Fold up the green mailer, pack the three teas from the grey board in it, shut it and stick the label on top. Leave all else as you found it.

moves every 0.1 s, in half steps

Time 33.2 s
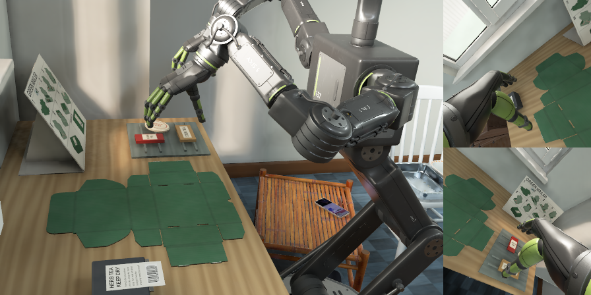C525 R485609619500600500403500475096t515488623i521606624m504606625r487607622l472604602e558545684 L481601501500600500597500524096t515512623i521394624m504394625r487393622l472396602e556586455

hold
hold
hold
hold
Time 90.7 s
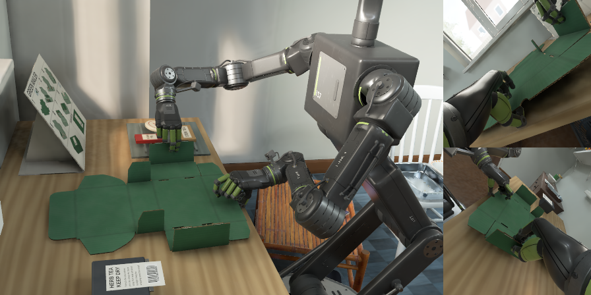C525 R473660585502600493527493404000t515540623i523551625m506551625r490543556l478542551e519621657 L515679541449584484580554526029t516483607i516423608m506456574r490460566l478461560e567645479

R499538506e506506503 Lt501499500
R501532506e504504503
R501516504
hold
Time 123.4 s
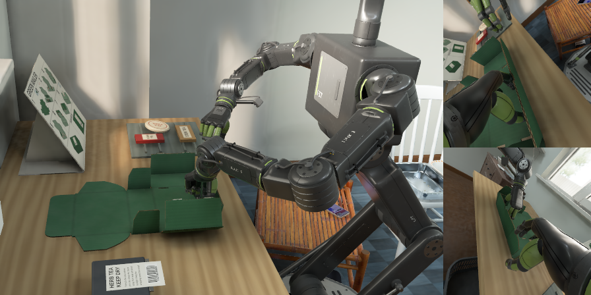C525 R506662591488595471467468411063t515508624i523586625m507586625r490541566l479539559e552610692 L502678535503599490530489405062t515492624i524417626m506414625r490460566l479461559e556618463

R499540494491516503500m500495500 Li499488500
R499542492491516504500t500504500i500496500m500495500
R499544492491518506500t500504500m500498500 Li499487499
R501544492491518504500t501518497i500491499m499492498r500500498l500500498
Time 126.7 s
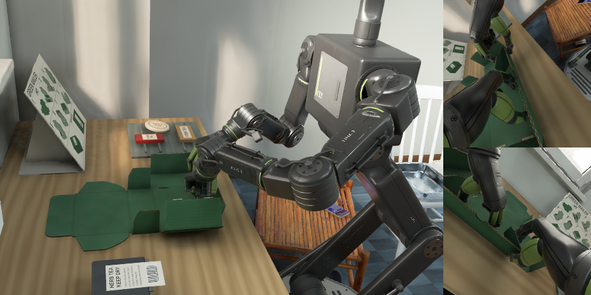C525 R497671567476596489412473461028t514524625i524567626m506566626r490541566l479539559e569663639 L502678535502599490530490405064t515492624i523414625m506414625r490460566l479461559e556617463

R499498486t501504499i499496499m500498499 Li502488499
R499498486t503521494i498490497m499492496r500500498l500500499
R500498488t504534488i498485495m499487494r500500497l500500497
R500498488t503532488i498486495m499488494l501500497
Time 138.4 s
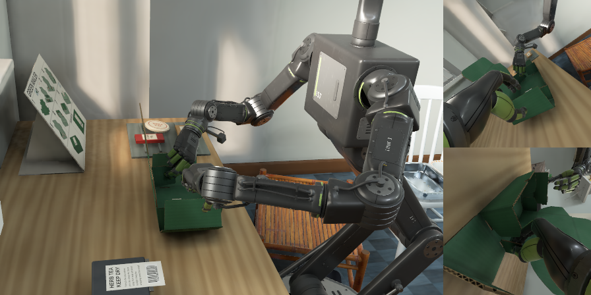C525 R473671565436575484524500403000t514539623i523550625m507550624r490543556l478542551e542650651 L501650495487589543524545414044t515483624i524424626m506424626r490460566l479461559e583614445

L514542446533500510500
L515550452531502510500
L512536470521500506500
hold
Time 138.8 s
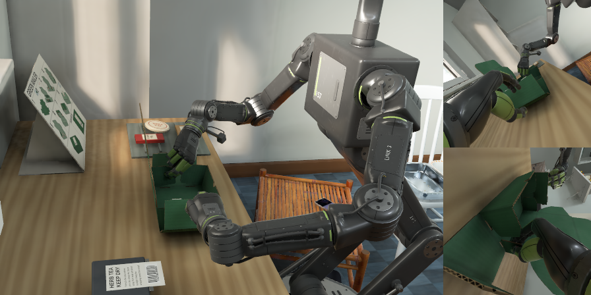C525 R473671564436575484524500403000t514539623i523550625m507550624r490543556l478542551e542649651 L503658485482576562521565427044t515483624i524424626m506424625r490460566l479461559e585622448

hold
hold
hold
hold
Rt511540475
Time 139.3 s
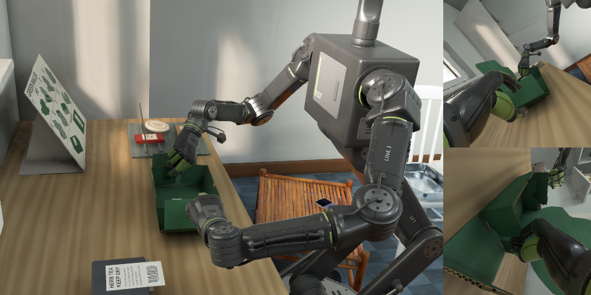C525 R473671564436575484524500403000t514539623i523550625m507550624r490543556l478542551e542649651 L503658485482576562521565427044t515483624i524424626m506424625r490460566l479461559e585622448

hold
hold
R506510503 L495518517506504501500
R508512503 L490536535513506504500e474542534
R508514503 L487532549513502504500e481544535
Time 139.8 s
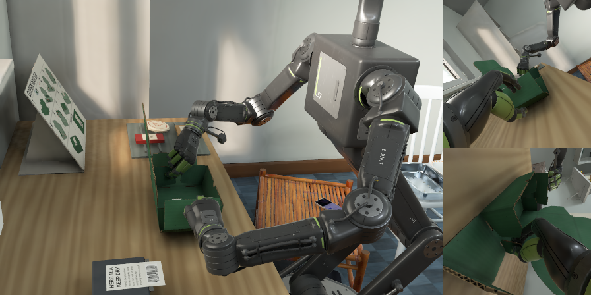C525 R473672564436575484524500403000t514539623i523551625m507550624r490543556l478542551e543650651 L502663490482572567518570430044t515483624i524424626m506424625r490460566l479461559e582626451

R508514503 L489516551510500502500
L491504551508500503500
R506512503 L491500551508500503500
L489494551
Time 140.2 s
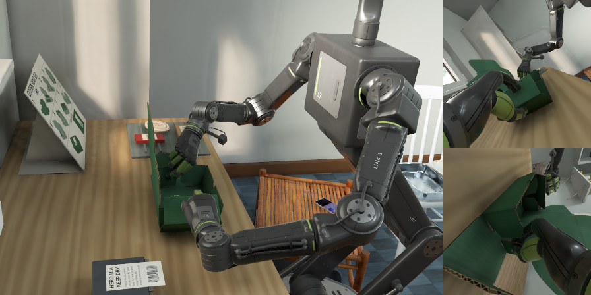C525 R474672565436575484524500403000t514539623i523551625m507550624r490543556l478542551e543650651 L499664501481567571517574435044t515483624i524424626m506424625r490460566l479461559e580631456

L489494551498500500500
L490498547494500499500
L491502541491500496500
L492506531481500495500t500499500e491486492
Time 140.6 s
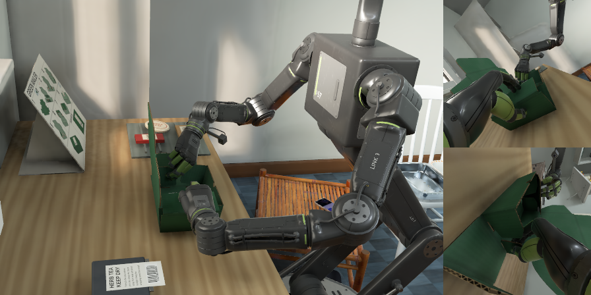C525 R474672565436575484524500403000t514539623i523551625m507550624r490543556l478542551e543650651 L497665510483572567518570430045t515484624i524424626m506423626r490460566l479461559e579633457

Rt512540476i494477487m498484492 L496512522473500493500e491476484
L497514516469500492500
L498516514467500492500
L500520510465500492500m500503499
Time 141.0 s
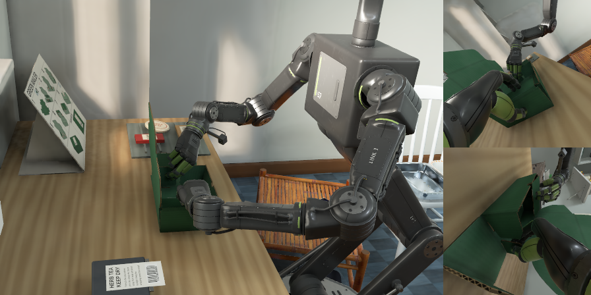C525 R474672565436575484524500403000t515539623i523551625m506551625r490543556l478542551e543650651 L496667513486584552521554418047t515483624i524421626m506420626r490460566l479461559e576627455

L501524504467500492500
L502518500479498494500i499504499m500505499
Lm500504500
hold
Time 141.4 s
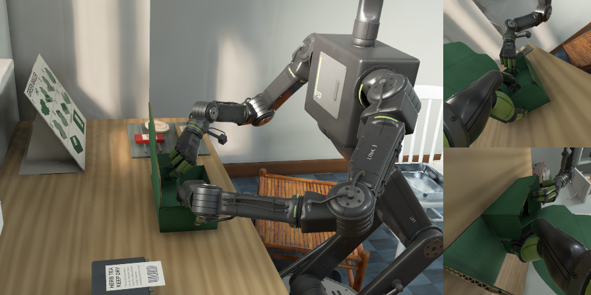C525 R474672565436575484524500403000t515539623i523551625m506551625r490543556l478542551e543650651 L496670513489592538523540411045t515483624i524423625m506422625r490460566l479461559e575624454

Li500503500m500504500
hold
L500506498498500500500t500495500i500501500m500501500
L503506496494496511500i500499500m499500500
L503508496488490522500
L503508496487488526500t500496500
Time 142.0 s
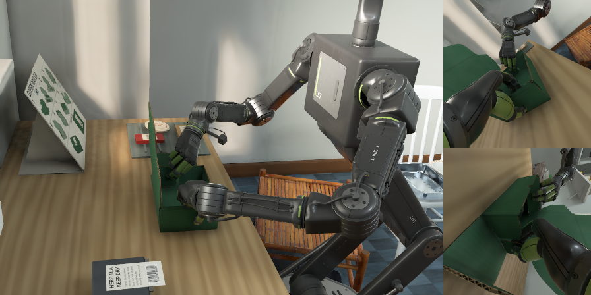C525 R474672565436575484524500403000t515539623i523551625m506551625r490543556l478542551e543650651 L496671513481592534523538410043t515478624i524421625m506421625r490460566l479461559e578625452

L503506496487488528500i499500500m501500500
L503506496487488528500t500497500m501500500
L503506496487488528500t500497500i500501500
L501506496486488530500t500497500i500501500e531494487
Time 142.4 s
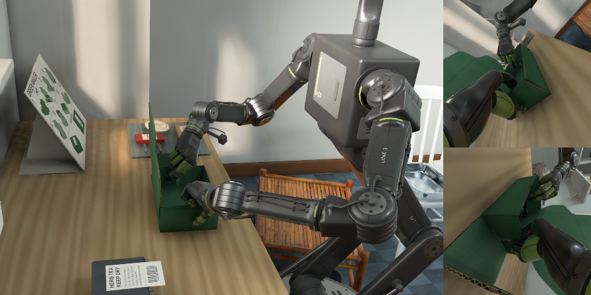C525 R474672565436575484524500403000t515539623i524551625m506551625r490543556l478542551e543650651 L495672512459588524523535409041t515475624i524418625m507420625r490460566l479461559e586625449

L500506498486488530500t500497500i500501500m499500500
L500504498487488528500t500497500i500501500
L504504499487490526500i500501500
L502502498493494517500t499497500i500501500
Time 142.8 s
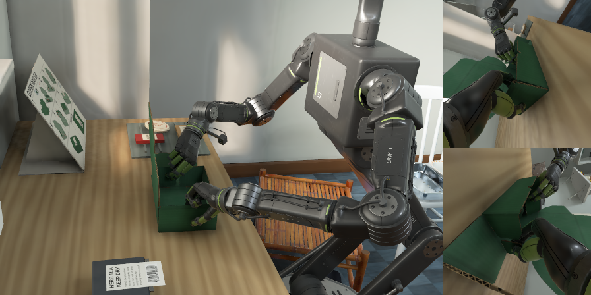C525 R474672565436575484524500403000t515539623i524551625m506551625r490543556l478542551e543650651 L495672511440579511524531408038t516471624i524417625m506420625r490460566l479461559e591624447

Li500501500
Lt500497500
Lt500498500i500501500
Lt500498500
Lt500498500
Lt500498500i500501500
Lt500497500
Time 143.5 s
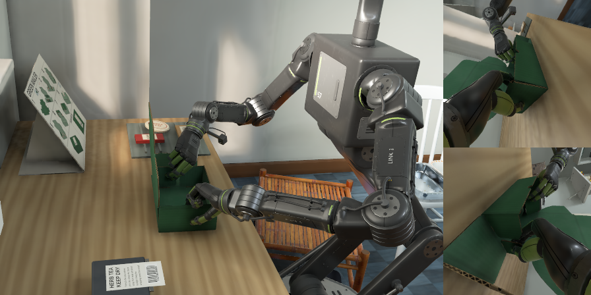C525 R474672565436575484524500403000t515539623i524551625m506551625r490543556l478542551e543650651 L495673511438578510524531408034t515467624i524416625m506420625r490460566l479461559e592624447

Lt500501500
Lt501486495i499509500m500508499r500500499l500499499
Lt504471486i498518498m500517495r500500497l501499498
Lt506461478i498524496m500522493l501499497
Rt512540475i493476486m499486492 Lt505469482i499517497r500500497
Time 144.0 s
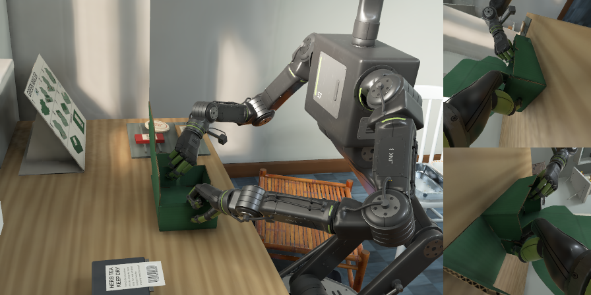C525 R474672565436575484524500403000t515539623i524551625m506550625r490543556l478542551e543650651 L495673511438578510524531408016t516457621i523427625m507427624r490460564l479460557e592624447

Lt505469483i499516496m499519494r500500497l500500498
Ll500500498
Li498516496m498519493r500500497l500500498
L499496506r500500497l500499498
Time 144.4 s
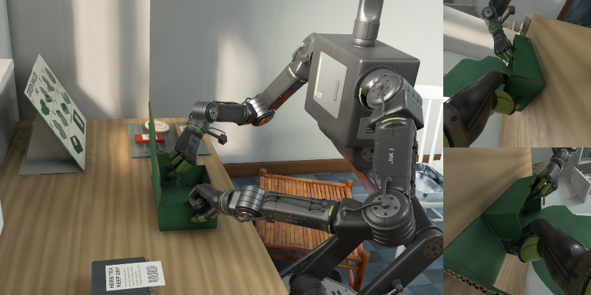C525 R474672565436575484524500403000t515539623i524551625m506550624r490543556l478542551e543650651 L495673511438578510524531408013t515456621i524428625m506428624r490460561l479460555e592624447

hold
Lr499499497l500499498
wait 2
L492498513492500499500r500499498l500499498
L487502518486502498500
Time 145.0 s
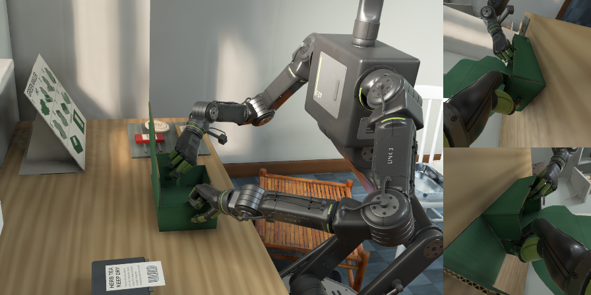C525 R474672565436575484524500403000t515539623i524551625m506550624r490543556l478542551e543650651 L495673511439579509524529407013t515456621i524429625m506428624r490459557l478459552e590623447

L489506516490502498500
L494512513496500499500
Rt510539476m499488494 L498524510
L500534510
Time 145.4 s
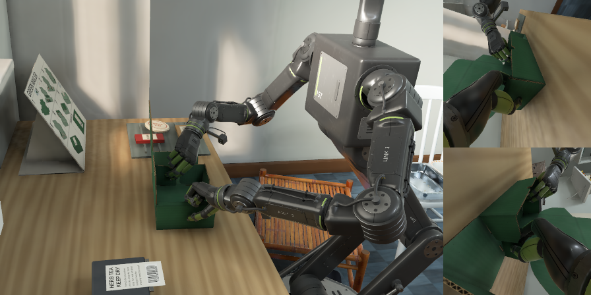C525 R474672565436575485523500403000t517539623i524552625m506549624r490543556l478542551e543650651 L493674512439579504523523406010t516456621i523432624m506431624r490458556l478458551e587623448

L501534508499500496500t505469481m500514494r499499499
L501534508
Rt509539476m498487493
hold
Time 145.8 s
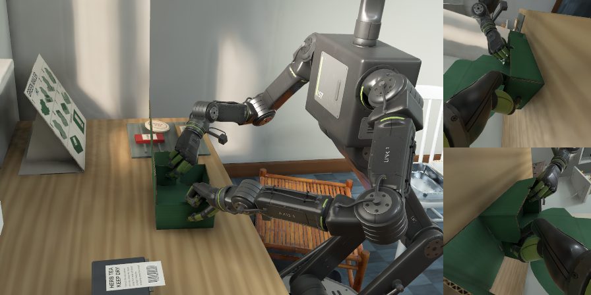C525 R474672565436575485523500403000t517539623i524552625m507549625r490543556l478542551e543650651 L493674512438578504523523405004t515455621i523437623m506434623r490456557l478458551e587624448

hold
hold
hold
L500538510t505473484i499505498m499509496
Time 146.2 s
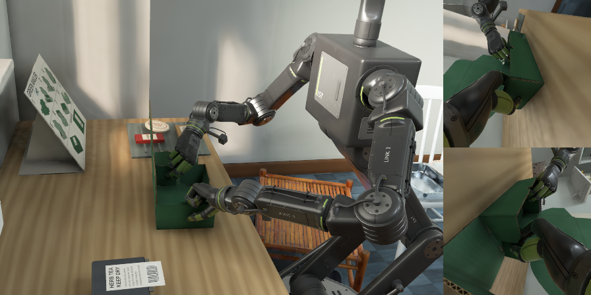C525 R474672565435575485523500403000t517539623i524552625m506549625r490543556l478542551e543650651 L493674512437578504523523405004t515454620i523437623m506434623r490456558l478458551e588624448

L500542510t504479490i500501500m500505498
Lt503485493i500497500m500503499r500501498
L498542510t503488495i500496501m500501499
Rt508539476m499488493 Lt503491497i500495501m500500499
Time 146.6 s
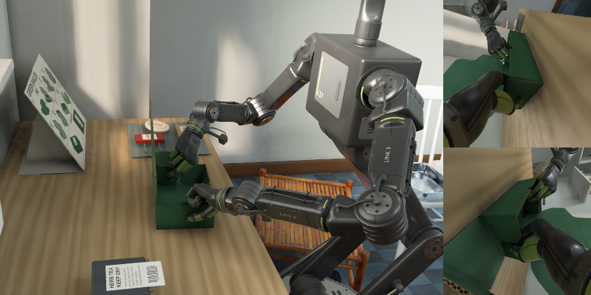C525 R474672565436575485523500403000t517539623i524552625m506549625r490543556l478542551e543650651 L493675512437578504523523406006t513455621i523435623m506434623r490456558l478458551e587624448

Lt504492498i500496501m500499500r499501498
Lt504493498i500497501
Ri493474485m501490495 Li500497501m500498501
Lt503493497i500498500
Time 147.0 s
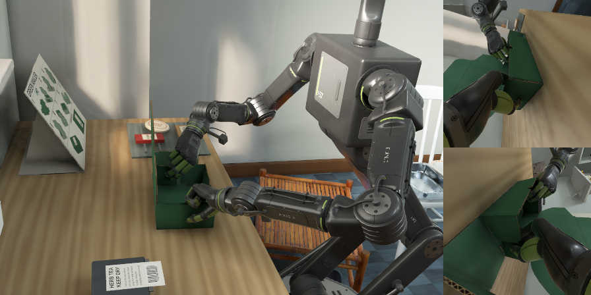C525 R474673565436575485523500403000t517539623i524552625m503549625r490543556l478542551e543650651 L492675513437577504523524406011t513457622i523430625m506433623r490456557l478458551e587624448

Lt503493498
Rt507538477 Lt503494498i500499500m500499500
L501538506m500499500
hold
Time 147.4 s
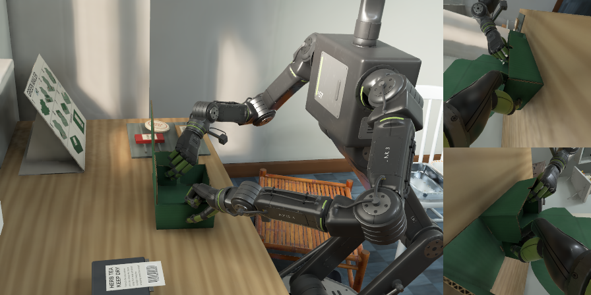C525 R474673565436575485523500403000t516540623i523552626m503549625r490543556l478542551e543650651 L492675513437577504523524406014t513458622i523428625m506431624r490456557l478458550e587624448

R496502499500500500500 L496502499500500500500r500501499
hold
L495502503t502492498i500502500m500502500
hold
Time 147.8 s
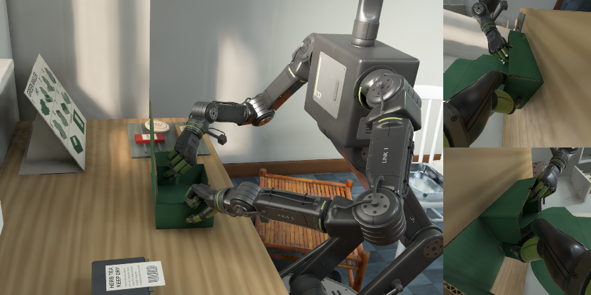C525 R473673565435575485523500403000t516540623i523552626m503549625r490543556l478542551e543650651 L492675512436577504523524406012t515456621i523428625m506431624r490457557l478458550e588624448

Rt506538478i493473484m502490494
Lt501493498i500501500m500502500
Rt504526488i496481491m501492496 L499502506500502498500t501496499
Rt501507498i499495498m499498499 L497498506499504494500t500499500m500501500
